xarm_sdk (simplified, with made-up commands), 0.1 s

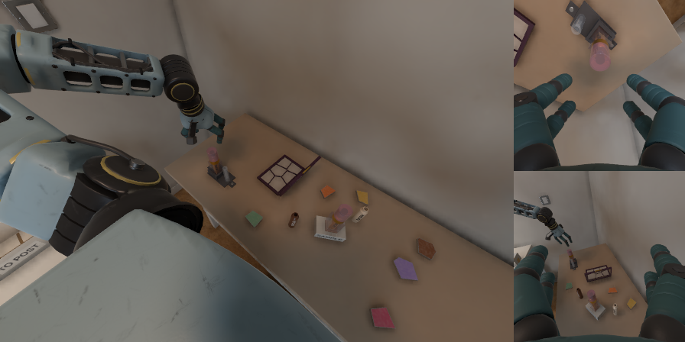R 446 -173 473, 25 95 -17, 96 -27 -11, 112, tips 19 -66 131, 19 66 131, -19 66 131, -19 -66 131. L 333 456 208, 23 19 -96, -64 77 0, 61, tips 19 38 131, 19 -38 131, -19 -38 131, -19 39 131. Base. Camera 107 49 621, 44 39 -81, 66 -75 0
right.set_servo_cartesian([446.4, -173.1, 472.9, -146.1, -78.1, 41.1])
right.set_gripper_position(850)
right.move_thumb(18.6, -65.9, 131.1)
right.move_index(18.6, 65.7, 131.2)
right.move_middle(-18.6, 65.7, 131.2)
right.move_ring(-18.6, -65.8, 131.2)
left.set_servo_cartesian([332.7, 456.1, 208.1, -179.8, 17.2, -140.1])
left.set_gripper_position(461)
left.move_thumb(18.7, 38.3, 131.1)
left.move_index(18.6, -38.4, 131.2)
left.move_middle(-18.6, -38.0, 131.0)
left.move_ring(-18.6, 38.5, 131.1)
base.move(0.0, 0.0, 0.0)

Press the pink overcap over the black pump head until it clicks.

right.set_servo_cartesian([446.5, -173.0, 472.9, -146.2, -78.0, 41.1])
right.move_thumb(18.6, -65.8, 131.2)
right.move_ring(-18.6, -65.7, 131.2)
left.set_servo_cartesian([332.5, 456.8, 226.9, -180.0, 21.9, -140.2])
left.set_gripper_position(459)
left.move_thumb(18.7, 38.1, 131.1)
left.move_index(18.6, -38.3, 131.3)
left.move_middle(-18.6, -37.8, 131.0)
left.move_ring(-18.6, 38.4, 131.2)
